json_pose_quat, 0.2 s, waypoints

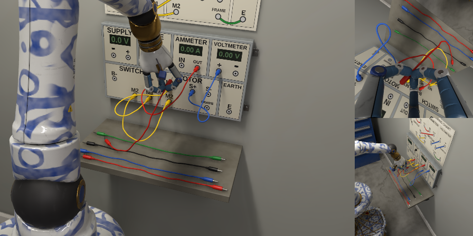R 548 -24 1074, 34 -14 -93, -1 99 -15, 1, tips 0 -13 133, 1 2 132, -10 5 131. Base. Camera -290 -312 1456, 85 25 -47, 30 -95 5
{"arm": {"position": [0.548, -0.024, 1.074], "rotation": [0.171, -0.018, 0.982, -0.074], "gripper": 0.001, "thumb": [0.000, -0.013, 0.133], "index": [0.001, 0.002, 0.132], "middle": [-0.010, 0.005, 0.131]}, "base": [0.000, 0.000, 0.000]}

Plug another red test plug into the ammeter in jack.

{"arm": {"position": [0.622, -0.025, 1.065], "rotation": [0.209, -0.051, 0.972, -0.092], "gripper": 0.000, "thumb": [0.000, -0.006, 0.129], "index": [-0.007, -0.004, 0.125], "middle": [-0.004, 0.003, 0.127]}}
